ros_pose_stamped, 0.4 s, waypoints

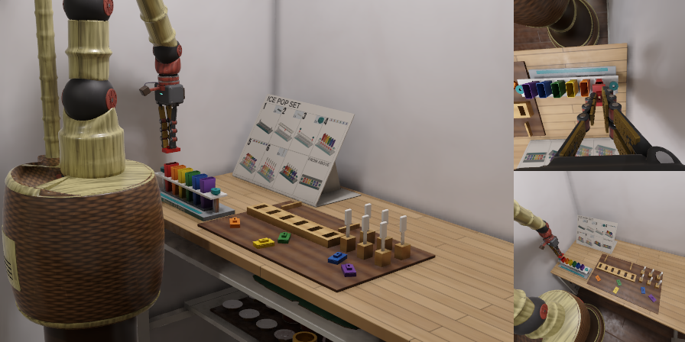R 353 351 175, 0 -2 -100, -21 98 -2, 11. Base. Camera -406 -1923 767, 40 87 -28, 91 -42 0
pose: {position: {x: 0.3533, y: 0.3515, z: 0.1747}, orientation: {x: 0.104, y: -0.995, z: 0.008, w: 0.001}}
gripper: {position: 0.0111}
base: {forward: 0.0000, left: 0.0000, turn_left: 0.000}

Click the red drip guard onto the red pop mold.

pose: {position: {x: 0.3528, y: 0.3531, z: 0.1691}, orientation: {x: 0.104, y: -0.995, z: 0.005, w: 0.001}}
gripper: {position: 0.0063}
